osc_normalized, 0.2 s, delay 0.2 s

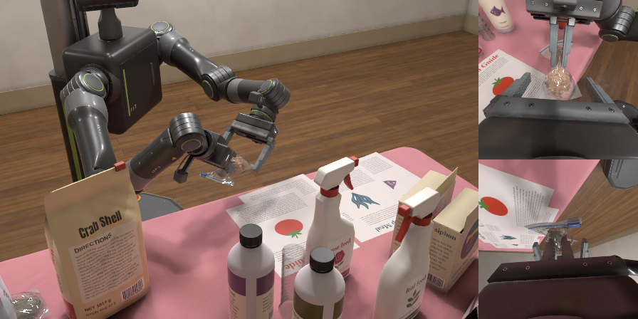R 569 -332 868, 17 62 -76, -96 26 1, 11. L 580 -286 863, -21 -79 -58, -96 26 0, 110. Camera 995 -1343 1562, -31 79 -52, 94 35 -1

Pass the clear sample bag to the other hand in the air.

[0.000, 0.000, 0.000, 0.000, 0.000, 0.000, 0.82, 0.000, 0.000, 0.000, 0.000, 0.000, 0.000, -1.00]
